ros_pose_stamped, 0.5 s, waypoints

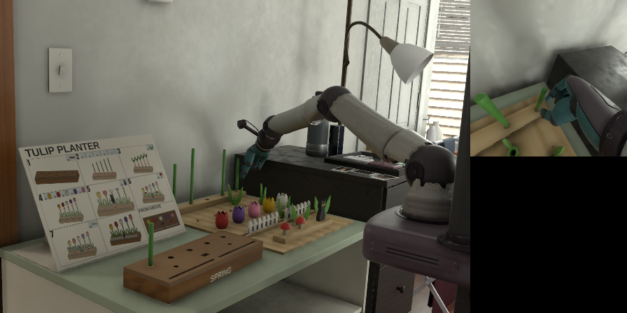R 807 -301 92, 28 24 -93, 65 -76 0, 9, tips 15 30 124, 15 64 125, 6 43 74, -10 40 66, -21 39 60. Base. Camera -331 1245 495, 60 -78 -17, -79 -61 5
pose: {position: {x: 0.8074, y: -0.3006, z: 0.0920}, orientation: {x: -0.922, y: -0.341, z: -0.173, w: 0.064}}
gripper: {position: 0.0089}
thumb: {thumb_x: 0.0151, thumb_y: 0.0298, thumb_z: 0.1240}
index: {index_x: 0.0152, index_y: 0.0641, index_z: 0.1254}
middle: {middle_x: 0.0063, middle_y: 0.0433, middle_z: 0.0745}
ring: {ring_x: -0.0102, ring_y: 0.0400, ring_z: 0.0659}
little: {little_x: -0.0212, little_y: 0.0388, little_z: 0.0596}
base: {forward: 0.0000, left: 0.0000, turn_left: 0.000}

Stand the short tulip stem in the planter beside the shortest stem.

pose: {position: {x: 0.8200, y: -0.2908, z: 0.0800}, orientation: {x: -0.922, y: -0.341, z: -0.173, w: 0.063}}
gripper: {position: 0.0095}
thumb: {thumb_x: 0.0152, thumb_y: 0.0297, thumb_z: 0.1240}
index: {index_x: 0.0150, index_y: 0.0639, index_z: 0.1253}
middle: {middle_x: 0.0062, middle_y: 0.0432, middle_z: 0.0745}
ring: {ring_x: -0.0102, ring_y: 0.0400, ring_z: 0.0658}
little: {little_x: -0.0215, little_y: 0.0395, little_z: 0.0596}
base: {forward: -0.0002, left: 0.0004, turn_left: 0.000}
